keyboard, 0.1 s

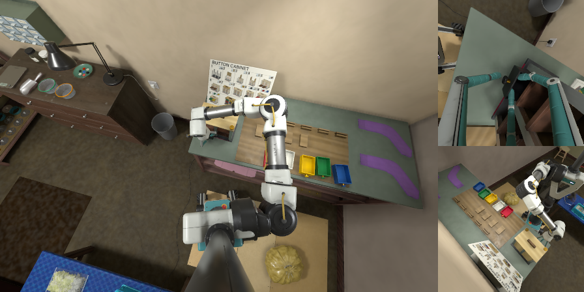R -79 990 439, 8 96 29, 31 -30 90, 41, tips 0 -33 200, 21 12 199, -21 13 200. Base. Camera 1032, 0 94 35, 100 0 0

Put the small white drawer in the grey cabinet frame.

> r2 x1
